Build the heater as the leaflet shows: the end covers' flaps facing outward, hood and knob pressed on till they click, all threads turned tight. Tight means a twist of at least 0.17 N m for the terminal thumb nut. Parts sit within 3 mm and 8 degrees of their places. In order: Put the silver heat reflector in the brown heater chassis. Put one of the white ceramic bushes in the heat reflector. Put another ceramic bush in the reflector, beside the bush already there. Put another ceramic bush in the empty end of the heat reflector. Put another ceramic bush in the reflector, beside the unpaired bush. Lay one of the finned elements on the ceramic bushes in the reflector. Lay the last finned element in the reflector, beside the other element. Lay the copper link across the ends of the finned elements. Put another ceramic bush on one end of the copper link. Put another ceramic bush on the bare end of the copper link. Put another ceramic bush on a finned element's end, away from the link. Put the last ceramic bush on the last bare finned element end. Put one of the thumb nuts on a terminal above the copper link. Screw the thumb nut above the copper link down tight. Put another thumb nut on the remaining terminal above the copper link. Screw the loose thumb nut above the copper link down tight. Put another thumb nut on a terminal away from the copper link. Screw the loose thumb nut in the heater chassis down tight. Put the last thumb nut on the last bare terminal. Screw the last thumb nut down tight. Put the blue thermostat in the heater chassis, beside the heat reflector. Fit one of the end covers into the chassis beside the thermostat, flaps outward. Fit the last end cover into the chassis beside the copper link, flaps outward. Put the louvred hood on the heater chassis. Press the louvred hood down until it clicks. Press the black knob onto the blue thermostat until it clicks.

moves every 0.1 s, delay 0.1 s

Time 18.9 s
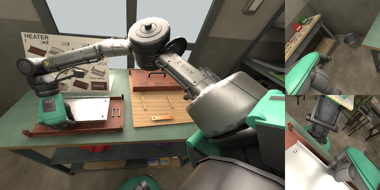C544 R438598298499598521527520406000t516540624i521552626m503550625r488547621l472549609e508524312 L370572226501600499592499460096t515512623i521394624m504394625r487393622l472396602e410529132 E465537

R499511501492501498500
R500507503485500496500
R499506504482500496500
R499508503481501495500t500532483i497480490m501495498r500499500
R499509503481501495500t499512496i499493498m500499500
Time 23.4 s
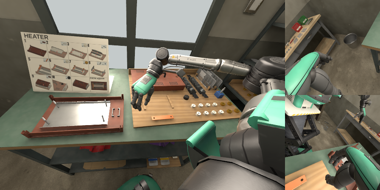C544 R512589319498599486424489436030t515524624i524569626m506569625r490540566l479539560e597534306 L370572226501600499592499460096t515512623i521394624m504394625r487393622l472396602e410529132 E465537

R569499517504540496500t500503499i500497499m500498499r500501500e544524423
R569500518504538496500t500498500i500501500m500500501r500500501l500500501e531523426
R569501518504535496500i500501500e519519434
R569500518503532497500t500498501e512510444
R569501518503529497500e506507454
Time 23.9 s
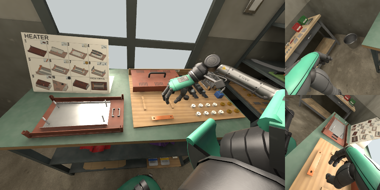C544 R548589328497600496400497500026t515526624i524567625m506568626r490540566l478539560e619546268 L370572226501600499592499460096t515512623i521394624m504394625r487393622l472396602e410529132 E465537

R569503519502524497500e502505465
R567508519502519497500e500504478
R557518516501512498500e500503488
R543525512501507498500e500503496
R524519507
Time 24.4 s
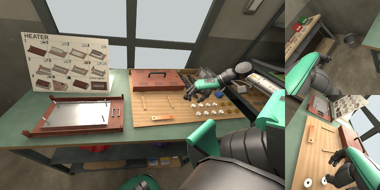C544 R580595337499600499406499535027t515525624i524567625m506568626r490540567l478539560e620549251 L370572226501600499592499460096t515512623i521394624m504394625r487393622l472396602e410529132 E465537

R508508503
hold
hold
hold
hold
hold
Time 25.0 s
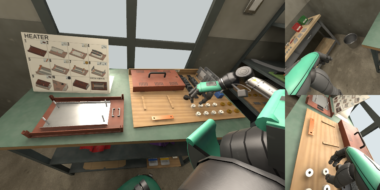C544 R584598338500600500407500536027t515525624i524567625m506568626r490540567l478539560e620549251 L370572226501600499592499460096t515512623i521394624m504394625r487393622l472396602e410529132 E465537

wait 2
R501506501
R502513501
R501517500
R501517500t500504500i500498500m500496500
R500513500t500506500i500495500m500494500
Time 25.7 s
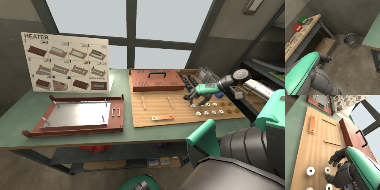C544 R585602339500600500407501536027t515525624i524567625m506568626r490540567l478539560e620549251 L370572226501600499592499460096t515512623i521394624m504394625r487393622l472396602e410529132 E465537

R500507500
R500503500t500505500i500495500m500494500
R500501500t500505500i500495500m500494500
Rt500500499i499500500m500494500
Rt500504499i499498500m500498499r500500499l501500499
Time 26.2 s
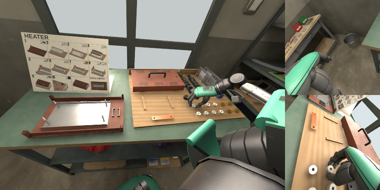C544 R585606339500600500407500536015t515531625i524562626m506561626r490540567l478539560e620549251 L370572226501600499592499460096t515512623i521394624m504394625r487393622l472396602e410529132 E465537

Rt501509497i499497498m500497497r500500497l501501498
Rm500498498l501500497
Ri500497499r500500497
R500494500t500508498r500500497l500500497e499504500
R500489500m500497498r500500497
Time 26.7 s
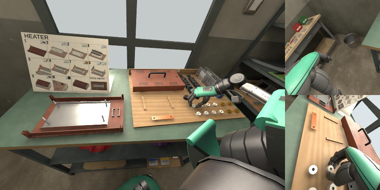C544 R585607339500600500407501536014t515532624i524562625m506560625r490540564l479539557e620549251 L370572226501600499592499460096t515512623i521394624m504394625r487393622l472396602e410529132 E465537

R500488500t500507498i499496499m500496498r500500497l501501498
R497489499r500500497l501501498
R485477497
R469464494500499500500r500501497l500500498e501493499
R451466490500497500500e501496503
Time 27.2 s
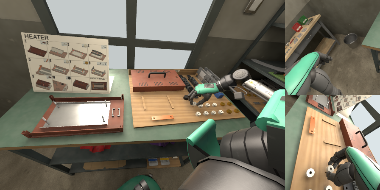C544 R582599338500600500407500536014t515532624i523562626m506561625r490540559l479540554e620549251 L370572226501600499592499460096t515512623i521394624m504394625r487393622l472396602e410529132 E465537

R439477487499496500500t500508498i500495499l500501498e501497510
R433488486499494501500t500509497i500494498m500495498r499501499e500495519
R432493486500493501500t500511497i499494498l500501499e500493524
R431497486500492501500r500501499e498492533
R431498486500491501500t501511497r500501499l500501499e494491542
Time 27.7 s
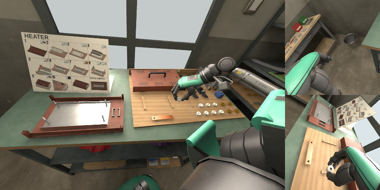C544 R551588332501600500404501528014t515532624i524561625m506560625r490541557l479541552e620546258 L370572226501600499592499460096t515512623i521394624m504394625r487393622l472396602e410529132 E465537

R431500486500490501500e491490549
R431500486500489501500e484488555
R430500486500489501500e476486559
R430500486500489500500
R431499486501488501500
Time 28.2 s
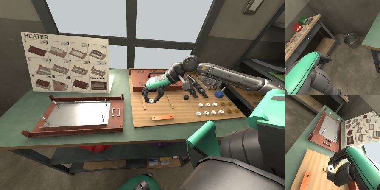C544 R515588324501600499400501510014t515532624i524562625m506560625r490542556l478542551e613539285 L370572226501600499592499460096t515512623i521394624m504394625r487393622l472396602e410529132 E465537

R431500486500488501500
R431500486500488501500
R430500486500488501500e436484547
R430500486501489501500
R430499487501490501500
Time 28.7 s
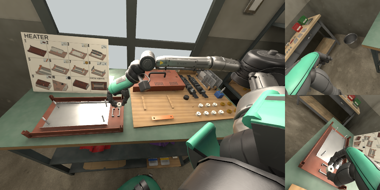C544 R479588316501600499401501488014t515532624i524562625m506560625r490542556l478542551e586531314 L370572226501600498592499460096t515512623i521394624m504394625r487393622l472396602e410529132 E465537

R430499487501490501500
R430499487500491502500
R430500487500492502500e429499507
R431500487501493501500
R430499487501494501500
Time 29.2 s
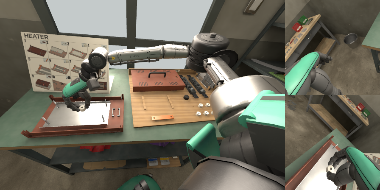C544 R443588308501600499404500471014t515532624i524562625m506560625r490542556l478542551e549528325 L371572226501600498592499460096t515512623i521394624m504394625r487393622l472396602e410529132 E465537

R431500487501495501500
R439506488
R451510491501499501500
R472510496
R490508500
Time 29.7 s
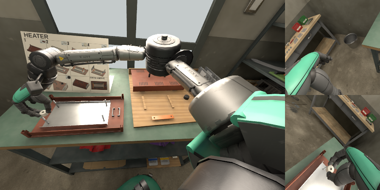C544 R413589302502600499407501464014t515532624i524562625m506560625r490542556l478542551e516532317 L371571226501600498592499460096t515512623i521394624m504394625r487393622l472396602e411529132 E465537

Rt502510497r500501499
R500501502500500501500
R500500501500500501500
hold
hold
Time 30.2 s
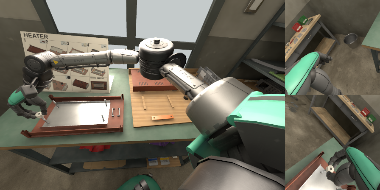C544 R408592301500600499407500464014t516532624i524562625m506560625r490543556l478542551e513534316 L371571226501600499592499460096t515512623i521394624m504394625r487393622l472396602e410529132 E465537

hold
R501500499
R501500498
R500501498
R500502500
R500504500
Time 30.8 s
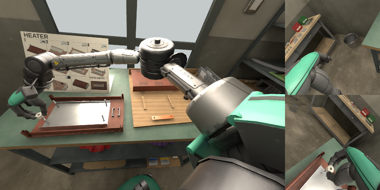C544 R409592301500600500407500464014t516532624i524562625m506560625r490543555l478542551e514533316 L371571226501600499592499460096t515512623i521394624m504394625r487393622l472396602e410529132 E465537

R500505500
R500506500
R501504500
R501502500
hold
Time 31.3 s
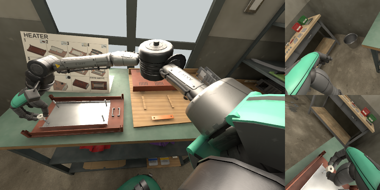C544 R409595301500600500407500464014t516532624i524562625m506560625r490543555l478542551e513535316 L371571226501600499592499460096t515512623i521394624m504394625r487393622l472396602e410529132 E465537

hold
R500501500
R500509500
R500519500500499500500
R500524500499499501500
R500523500499499501500t500508498i500496499m500497499
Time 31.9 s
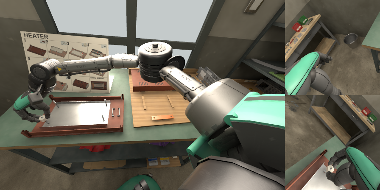C544 R409599301500600500407500463014t516532624i524562625m506560625r490543555l478542551e513537316 L371571226501600499592499460096t515512623i521394624m504394625r487393622l472396602e410529132 E465537

R501515500t500503500i500498500m500499500
R501507499t500499500i500501500m500501500
Rt500499500i499501500m500501500
R500500500t500498500i499502500m500502500
Rt500498500i500503500m500503500
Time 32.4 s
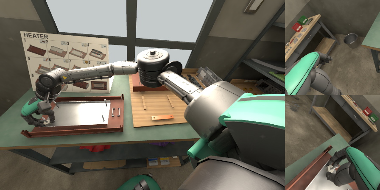C544 R409606301499600499407499462017t515531624i524563626m506562625r490543555l478542551e513541316 L371571226501600499592499460096t515512623i521394624m504394625r487393622l472396602e410529132 E465537

Rt500497500i500503500m500503500
Rm500504500r500499502l500499501
R500498500
R500487500r500499505l501498505
R500474500r500499504l500499503
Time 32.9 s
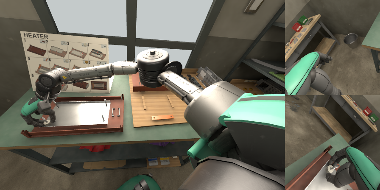C544 R409605301499600499407499462024t515528624i523567626m507566626r490542557l478541552e513541316 L371571226501600499592499460096t515512623i521394624m504394625r487393622l472396602e410529132 E465537

R500467500r500499507l501498506
R505469500t500498500i500501500m500501500l500499504
R523475502r500499505l501499504
R544482506500499500500r500500502l500500502
R560491509
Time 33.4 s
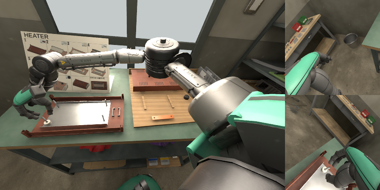C544 R415591301499600499407499462026t515526624i523567626m507568626r490540565l479539559e518533319 L371572226501600499592498460096t515512623i521394624m504394625r487393622l472396602e411529132 E465537

R567496510499498500500
R570500509499497499500e567498509
R570500509500497499500e567498502
R570501509500497499500e567501496
R570501509500496499500e565504490
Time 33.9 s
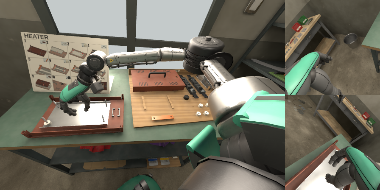C544 R449590307498600499409498459027t515526624i523568626m507568626r490540566l479539559e551531325 L370572226501600499592499460096t515512623i521394624m504394625r487393622l472396602e410529132 E465537

R570501509499496498500e566506483
R569500509499495498500
R570501509500495499500
R570502509500495499500
R570500509500495499500
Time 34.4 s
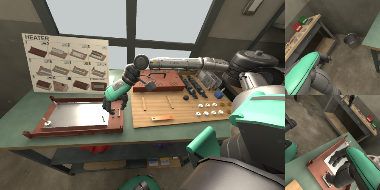C544 R485590312498600500412498452027t515526624i523568626m507568626r490540566l479539559e585535315 L370573226501600499592499460096t515512623i521394624m504394625r487393622l472396602e410529133 E465537

R569500509499495498500
R569501509499495498500
R570501510500495499500e535505455
R570500510500495499500e530508455
R570500509499495499500e523509457
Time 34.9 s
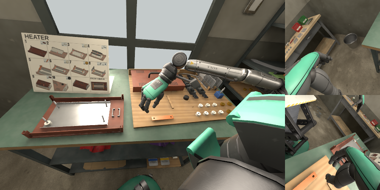C544 R521590316499600500416499445027t515526624i523568626m507568626r490540566l479539559e609536292 L370572226501600499592498460096t515512623i521394624m504394625r487393622l472396602e410528132 E465537

R570500509499496499500
R570501509500496499500
R570501510500496498500
R570501510500497498500e507501474
R570504509499497499500e504504481
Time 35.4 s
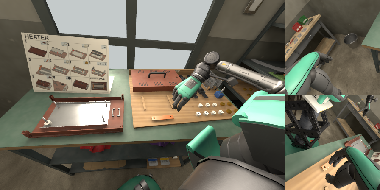C544 R557590321499600500420499439027t515526624i523568626m507568626r490540566l479539559e619538271 L370572226501600499592499460096t515512623i521394624m504394625r487393622l472396602e410529132 E465537

R568508509e503502485
R557518508e501500494
R544525506500499498500
R525519503
R509507501
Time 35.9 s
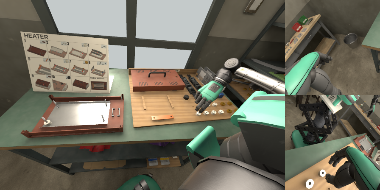C544 R586597325499600499422499438027t515526624i523568626m507568626r490540566l479539559e620539264 L370572226501600499592499460096t515512623i521394624m504394625r487393622l472396602e410529132 E465537

hold
hold
R500507501
R500514501
R500518500
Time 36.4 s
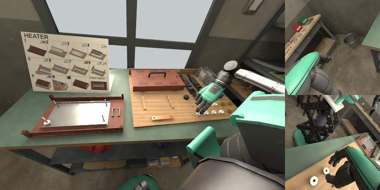C544 R587600325500600500422500437027t515526624i523568626m507568626r490540566l479539559e620539264 L371572226501600499592499460096t515512623i521394624m504394625r487393622l472396602e410529132 E465537

R500517500t500503500i500496500m500497500
R500512500t500505500i500494500m500494500
R500506500i500494500
R500503500t500505500i500494500m500494500
R500502500t500504500i500494500m500494500
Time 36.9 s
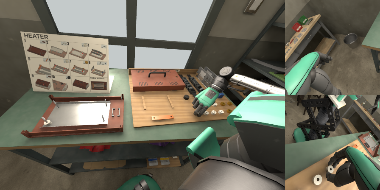C544 R587606325500600500422500437017t515530624i524562626m507562626r490540566l479539559e620538266 L371572226501600499592499460096t515512623i521394624m504394625r487393622l472396602e410529132 E465537

Rt500500499i500498499m500499499
Rt500505498i499497498m500498498r500500499
Rt501510497i499496498m499496497r500500497l500500497
Rt501512497i499495498m499495498l501500497
R500499500t501510497r500500497
R500494500i499494498m500495498r500500497l501501498e500504499
